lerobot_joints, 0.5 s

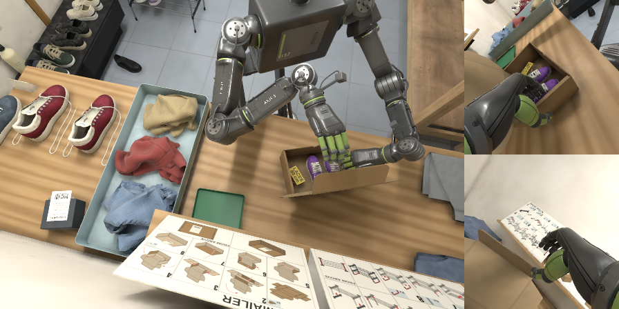R joints 72 27 -53 128 14 -100 59, 516 -78 387, 64 3 -77, 77 4 64, 50, tips 16 14 124, 21 79 125, 4 80 125, -12 80 122, -28 82 109. L joints 52 22 -38 69 80 -99 -77, 506 126 82, -1 0 -100, 33 94 0, 46, tips 15 -16 124, 21 -77 125, 4 -77 125, -13 -77 122, -28 -79 109. Torso joints 432. Base. Camera 685 -418 1078, -33 9 -94, 29 96 -1
{"right_j1.pos": 72.2, "right_j2.pos": 27.4, "right_j3.pos": -52.7, "right_j4.pos": 128.2, "right_j5.pos": 14.2, "right_j6.pos": -100.4, "right_j7.pos": 59.3, "right_grip.pos": 52, "right_thumb_x.pos": 15.6, "right_thumb_y.pos": 14.3, "right_thumb_z.pos": 124.0, "right_index_x.pos": 21.0, "right_index_y.pos": 79.4, "right_index_z.pos": 125.3, "right_middle_x.pos": 4.3, "right_middle_y.pos": 79.5, "right_middle_z.pos": 125.4, "right_ring_x.pos": -12.4, "right_ring_y.pos": 79.7, "right_ring_z.pos": 122.0, "right_little_x.pos": -28.0, "right_little_y.pos": 81.7, "right_little_z.pos": 109.2, "left_j1.pos": 52.3, "left_j2.pos": 21.5, "left_j3.pos": -37.8, "left_j4.pos": 68.9, "left_j5.pos": 80.4, "left_j6.pos": -99.0, "left_j7.pos": -77.0, "left_grip.pos": 48, "left_thumb_x.pos": 14.9, "left_thumb_y.pos": -16.3, "left_thumb_z.pos": 124.1, "left_index_x.pos": 20.9, "left_index_y.pos": -77.1, "left_index_z.pos": 125.2, "left_middle_x.pos": 3.8, "left_middle_y.pos": -76.9, "left_middle_z.pos": 125.1, "left_ring_x.pos": -12.7, "left_ring_y.pos": -77.4, "left_ring_z.pos": 121.7, "left_little_x.pos": -27.8, "left_little_y.pos": -78.9, "left_little_z.pos": 109.3, "t1.pos": 432.4, "forward.pos": 0.0, "left.pos": 0.0, "turn_left.pos": 0.0}

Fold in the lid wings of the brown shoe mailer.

{"right_j1.pos": 72.3, "right_j2.pos": 27.3, "right_j3.pos": -52.6, "right_j4.pos": 128.1, "right_j5.pos": 14.3, "right_j6.pos": -100.5, "right_j7.pos": 59.2, "right_grip.pos": 52, "right_thumb_x.pos": 15.4, "right_thumb_y.pos": 14.6, "right_thumb_z.pos": 124.0, "right_index_x.pos": 21.0, "right_index_y.pos": 79.2, "right_index_z.pos": 125.3, "right_middle_x.pos": 4.3, "right_middle_y.pos": 79.7, "right_middle_z.pos": 125.4, "right_ring_x.pos": -12.4, "right_ring_y.pos": 79.9, "right_ring_z.pos": 122.0, "right_little_x.pos": -28.0, "right_little_y.pos": 81.9, "right_little_z.pos": 109.1, "left_j1.pos": 59.0, "left_j2.pos": 23.5, "left_j3.pos": -39.5, "left_j4.pos": 72.3, "left_j5.pos": 86.5, "left_j6.pos": -102.3, "left_j7.pos": -70.2, "left_grip.pos": 48, "left_thumb_x.pos": 15.1, "left_thumb_y.pos": -16.1, "left_thumb_z.pos": 124.4, "left_index_x.pos": 20.9, "left_index_y.pos": -77.0, "left_index_z.pos": 125.2, "left_middle_x.pos": 3.8, "left_middle_y.pos": -77.0, "left_middle_z.pos": 125.1, "left_ring_x.pos": -12.9, "left_ring_y.pos": -77.4, "left_ring_z.pos": 121.7, "left_little_x.pos": -27.8, "left_little_y.pos": -79.0, "left_little_z.pos": 109.3, "t1.pos": 431.8, "forward.pos": 0.0, "left.pos": 0.0, "turn_left.pos": 0.0}
